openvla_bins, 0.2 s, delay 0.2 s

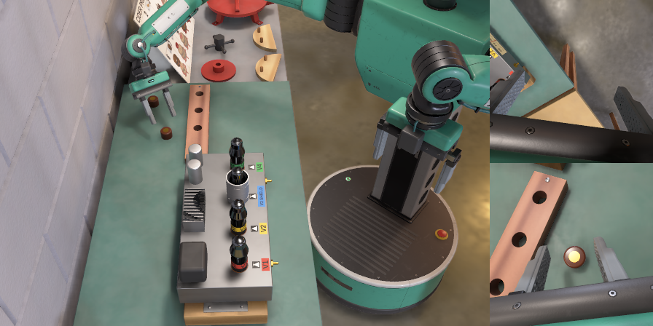R -241 -137 1519, 35 92 18, -85 39 -35, 54. L 287 9 907, 1 68 73, 75 48 -46, 110. Base. Camera 1094, -1 -68 -73

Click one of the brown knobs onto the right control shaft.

128 129 128 128 128 128 125 128 128 128 128 128 128 255 128 128 128
